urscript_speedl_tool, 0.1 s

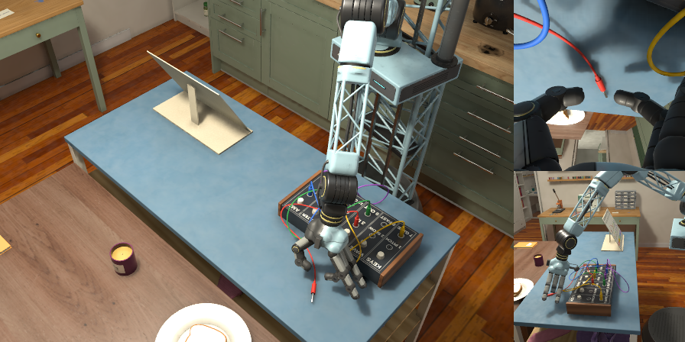R 164 1276 880, -15 94 -30, 85 -3 -53, 42, tips 0 -34 158, 30 123 159, 0 31 160, -30 125 157. Base. Camera 1325, 0 70 71, 100 0 0

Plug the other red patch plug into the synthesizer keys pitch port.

speedl(in_tool([-0.011, 0.008, 0.082, -0.01, 0.00, -0.04]), a=5)
rq_move(201)
set_thumb([0.000, 0.022, 0.000])
set_index([0.000, 0.000, 0.000])
set_middle([0.000, -0.025, 0.000])
set_ring([0.000, 0.000, 0.000])
set_base([0.000, 0.000, 0.00])
